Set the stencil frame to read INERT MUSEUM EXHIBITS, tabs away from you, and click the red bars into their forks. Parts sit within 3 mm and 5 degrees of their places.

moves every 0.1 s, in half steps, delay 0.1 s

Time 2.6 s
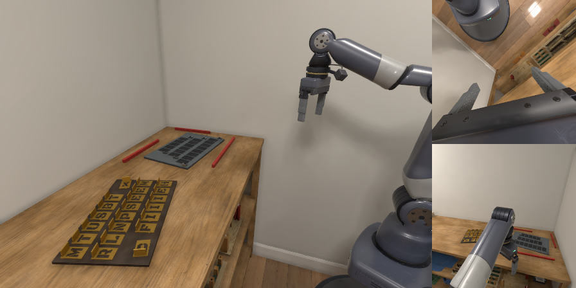C522 R578551444500600500427500432110e651519408

hold
R502496499
R502488499e500488500
R501478502e500476500
R501468502e500466500
R503458501e500462500
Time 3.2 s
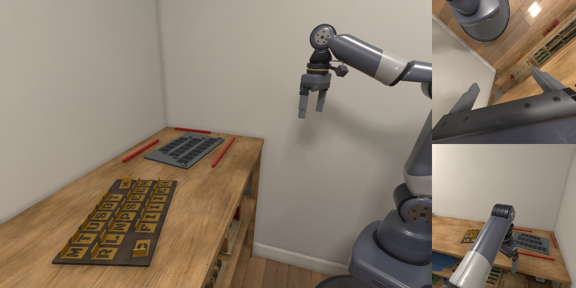C522 R578547444500600500427500432110e650517408

R502450499e498460501
R500450500e496458501
R500452500e498458501
R503456501e500458500
R503458501e502458499
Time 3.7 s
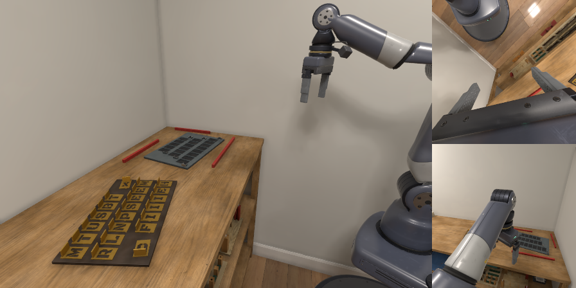C522 R578533444500600500427500432110e650504408

R503458501e502458499
R502460499e502458499
R502460499e500458500
R503458501e500458500
R501456502e500458500
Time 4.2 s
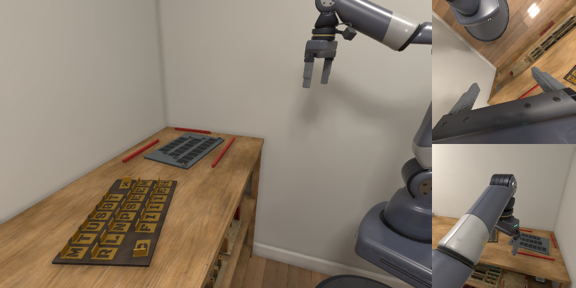C522 R578522444500600500427500432110e650492408

R501458502e500458500
R502458499e500458500
R502458499e500460500
R502460499e500460500
R503462501e500460500
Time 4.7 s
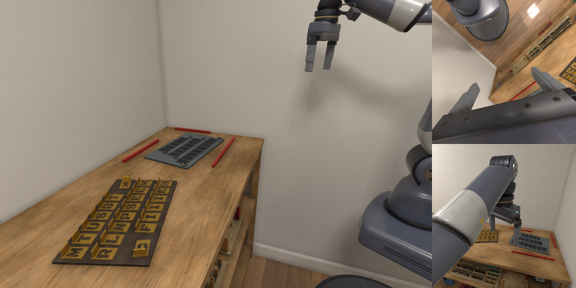C522 R578511444500600500427500432110e650481408

R503460501e502460499
R503460501e500460500
R501464502e502458499
R501474502e504460499
R502484499e504474499
